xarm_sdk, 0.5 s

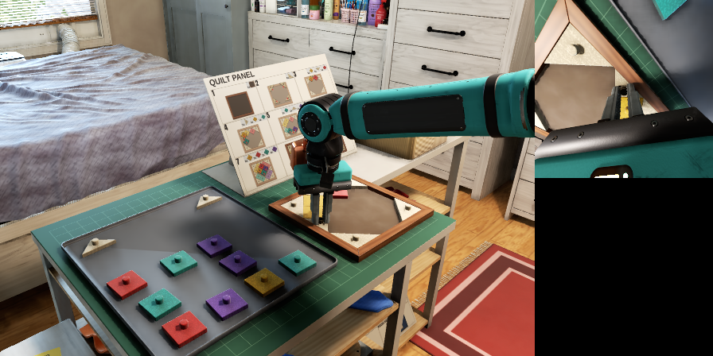R 695 98 888, 0 -1 -100, 44 90 0, 13. Camera 92 699 1411, 71 -54 -45, -61 -79 -1
arm.set_servo_cartesian([695.2, 98.1, 888.4, -179.7, 0.2, 154.0])
arm.set_gripper_position(98)

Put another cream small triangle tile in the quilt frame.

arm.set_servo_cartesian([695.3, 99.0, 890.2, -180.1, -0.1, 153.5])
arm.set_gripper_position(229)
